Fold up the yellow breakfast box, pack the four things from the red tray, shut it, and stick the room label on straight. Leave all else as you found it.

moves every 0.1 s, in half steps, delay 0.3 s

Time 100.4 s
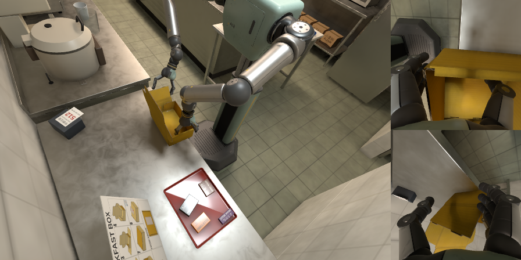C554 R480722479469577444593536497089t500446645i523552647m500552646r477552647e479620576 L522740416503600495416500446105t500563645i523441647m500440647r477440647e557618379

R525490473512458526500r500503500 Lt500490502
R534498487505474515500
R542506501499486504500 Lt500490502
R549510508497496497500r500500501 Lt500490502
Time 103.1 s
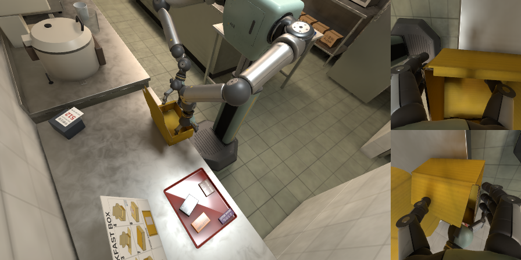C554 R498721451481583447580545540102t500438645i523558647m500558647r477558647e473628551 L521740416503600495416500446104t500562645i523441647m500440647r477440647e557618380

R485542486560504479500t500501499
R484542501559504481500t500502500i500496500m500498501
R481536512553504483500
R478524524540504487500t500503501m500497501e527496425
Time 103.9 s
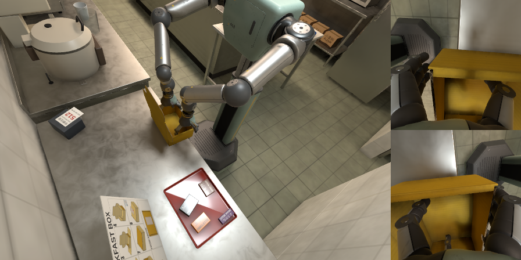C554 R493734449507599510585489551103t500438644i523558646m500559647r477559646e477624503 L521740416503600495416500446104t500562645i523441647m500440647r477440647e557618380

R482490529t500504501
R485492526503506503500t500504501i500499500r500500499 Lt500490503
R486494521m500501500r500501500
Rt500503500i500501500
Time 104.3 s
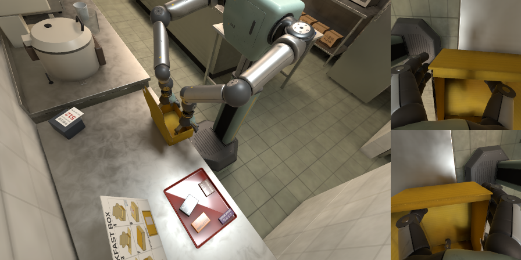C554 R492733452507599513585487551100t500439645i523557647m500557647r477558647e476623503 L521740416502600495415500447104t500562645i523441647m500440647r477440647e557618380

Ri500502500 Lt500489503
Rm500499500
Lt500488503
R491496511t500501500
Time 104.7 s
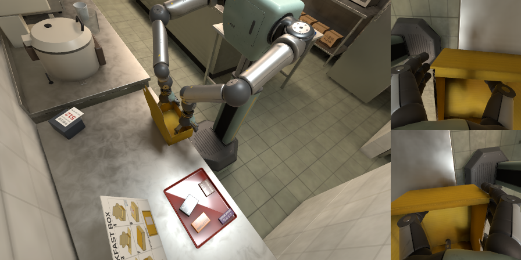C554 R491732454507599513585487551099t500442645i523557647m500558647r477558647e475622505 L521740416503600496415500447105t500564645i523441647m500440647r477440647e557618380

R490494514
R490492514501506504500 Lt500487503
Rt500500499
R488494516
Rt500499499 Lt500487502
R488498514
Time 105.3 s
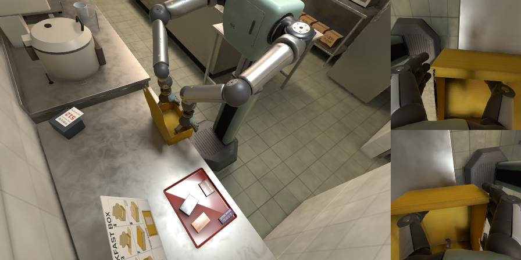C554 R491732454507599513585487551099t500442645i523558647m500558647r477558647e475622505 L521740416502600496415500447105t500563645i523441647m500440647r477440647e557618380

R488504514
R488510514
R488518516t500498500 Lt500487502
R488524516
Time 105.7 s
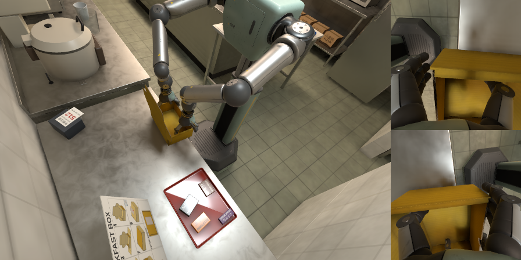C554 R491732454507599513585487551099t500442645i523558647m500558647r477558647e475622505 L521740416502600496415500447105t500563645i523441647m500440647r477440647e557618380

R486528517t500497500m500498501
R486524517r500499500
R486518517
Rm500497501r500498500 Lt500486503
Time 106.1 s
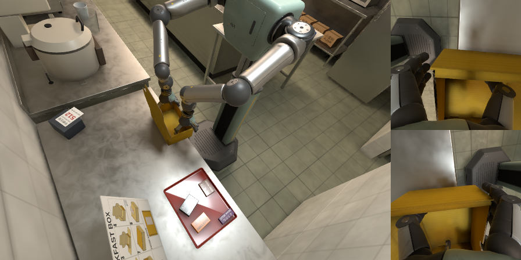C554 R491734454505599512585489551100t500441645i523558647m500559646r477559647e475623505 L521740416502600496415500447105t500564645i523441647m500440647r477440647e557618380

Rt500499501m500496501
R486512517i500499500r500498500 Lt500485503
hold
Rm500495501r500498501
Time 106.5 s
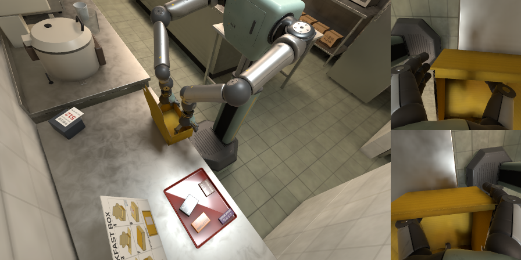C554 R491736455505599512585490551102t500440645i523559647m500559647r477559646e476624505 L521740416502600496415500448106t500564645i523441647m500440647r477440647e557618380

R488510516501506497500 Lt500484503
R491506518491506499500
R497502518476504497500r500498501
R505492517455502491500t500501500r500498500
R512480517440504481500m500496500r500499500
R509474514432506469500m500498500r500501500
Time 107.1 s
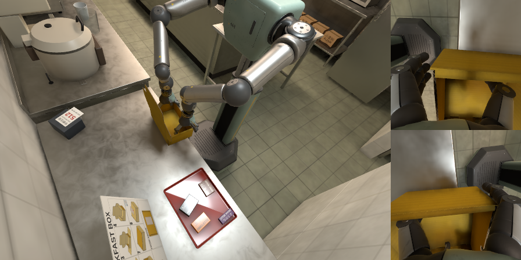C554 R491736455505599510585490552101t500439645i523558647m500558647r477558647e475624508 L521740416502600496415500448105t500564645i523441647m500440647r477440647e557618380

R502474512429506461500t500502501m500502500
R493478513431504459500
R490486514438504463500t500502500m500503499
R488498514453504471500
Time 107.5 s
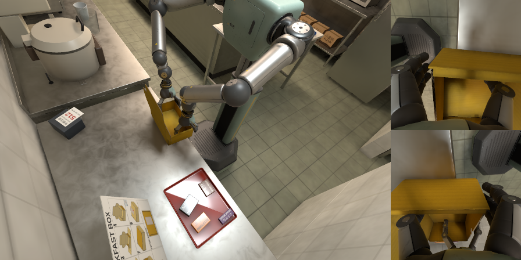C554 R494732454518593470584501555097t500439645i523558647m500554647r477557647e470625538 L521740416502600496415499447103t500562645i523441647m500440647r477440647e557618380

R488512514469506480500
R490524516484506488500m500501500
R491532518496506493500t500498499
R491536518502506493500
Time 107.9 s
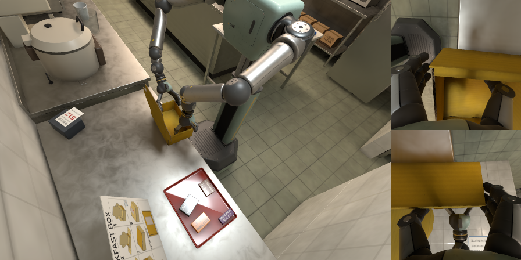C554 R494728454540564435583504555098t500442646i523558647m500557647r477558647e476630557 L521740416502600495415500447104t500562645i523441647m500440647r477440647e557618380

R491534519503508491500t500497499
Lt500485502
R488532521
hold
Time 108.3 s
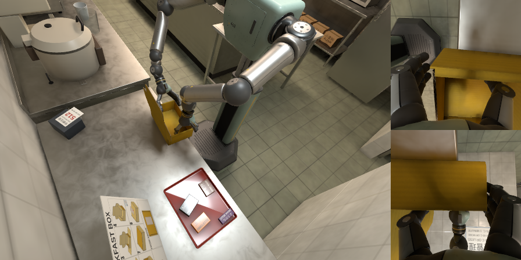C554 R494729453541556428583509555099t500442645i523558647m500558646r477558647e478634557 L521740416502600496415500448105t500563645i523441647m500440647r477440647e557618380

hold
L512516492505498482500t500486502
L507506487507498481500t500493501
Rt500499501 L500490481512498486500t500491501i500502500m500502500r500503500
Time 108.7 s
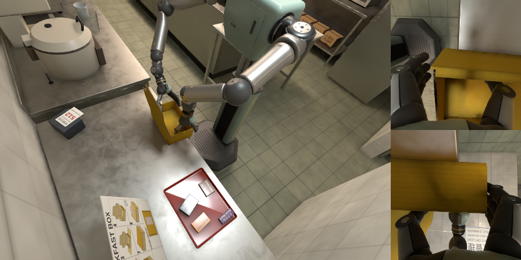C554 R494729453540556428583511554100t500440644i523558647m500558647r477558647e478634558 L521740416502600496415500448105t500564645i523441647m500440647r477440647e557618380

L493474479520500496500t500488502i500505501m500504501r500505501
R492528521t500499501 L490468480536498514500t500487501i500507501m500506501r500507501
L493468483549496531500
Rt500502501 L500474485560494538500t500508499i500497499m500498499r500498499
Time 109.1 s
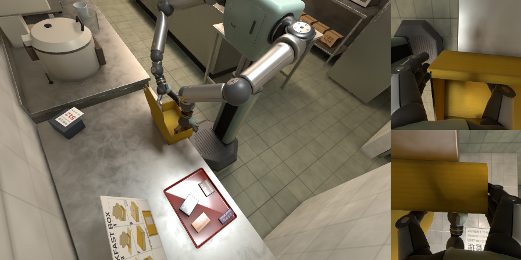C554 R494729453540556428583511554100t500440644i523558647m500558647r477558647e478634558 L521739415506600497414504448103t500561645i523441647m500440647r477440647e557617379

Rt500503501 L505474482568490542500t500513498
Rt500504501 L507478481568488544500t500515497
Rt500505501 L505484482565490540500t500511497
Rt500505501 L504496486551492530500t500508498
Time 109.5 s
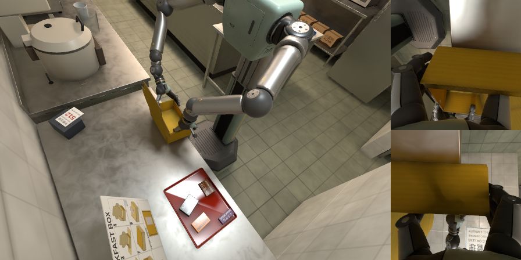C554 R493730453540556428584510554104t500437645i523558647m500558647r477558647e478634558 L518733414492596525413505451085t500548646i523447648m500446648r477446648e576616364

Rt500506501 L504512486533492519500
L507526487519492509500
Rt500506501 L510536484511492501500t500504499
L512538484t500503499
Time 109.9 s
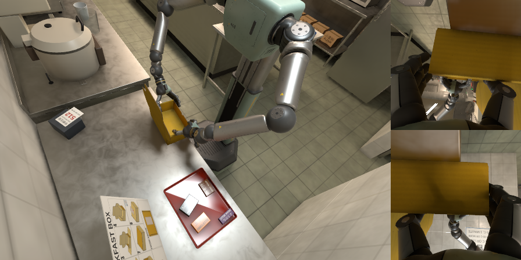C554 R494730452540557428583510555103t500438645i523558647m500558647r477558647e478634557 L518728413467569565413503451101t500561645i523442647m500442647r477442646e596624359

L512540484t500502499
Rt500506501 Lt500501500
Lt500499500
hold
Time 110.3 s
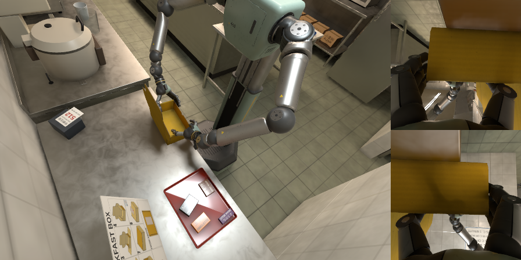C554 R494730452541556428583510555101t500439645i523558647m500558647r477558647e478634556 L517729414459558570412497452104t500563644i523442647m500442647r477442646e598628360

Lt500498501
Lt500498501
Lt500498501
Lt500497501
Rt500504501
R495524525t500502501i500502500m500502500r500502499 Lt500497501
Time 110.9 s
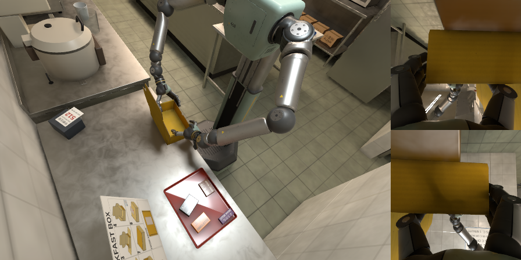C554 R494730452541556428583510555100t500441645i523558647m500558647r477558647e478634557 L517729414458559569413494452102t500562644i523442647m500442647r477442646e599628360

R495516525508508487500t500500501i500503500m500503500r500503499
R495506525512510490500t500500501r500503500 L513532488
R493484525513514494500t500500501r500502500e495474531 L513532489t500498501
R490460528516516499500t500500501 L512532492e491518511
R482440531525518505500t500499500 Le489518512
R477432534533520511500 L515528493t500498501
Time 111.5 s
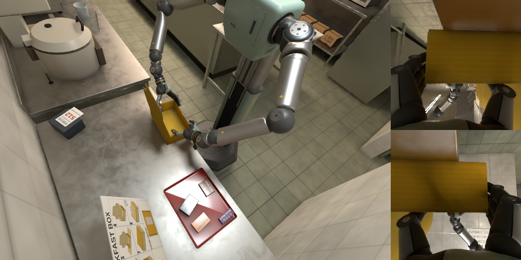C554 R494729453541558429583508555103t500439645i523560647m500560647r477560646e477633557 L517729414458559569413494452101t500560645i523442647m500442647r477442646e599628360

R466438540539530511500t500498499 L517526493515494487500
R454450542543544510500
R444460534540554508500 Lt500497501
R434468523535556504500 Lt500496501
